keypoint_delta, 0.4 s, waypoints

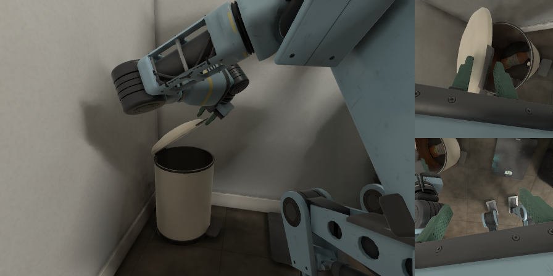R 228 -26 755, 0 100 0, 98 0 19, 110. L -2 205 798, -42 74 53, 72 62 -31, 34. Camera 729, 2 34 94, 100 -5 0

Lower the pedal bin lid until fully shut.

R500500500 L526586487525529490458454520
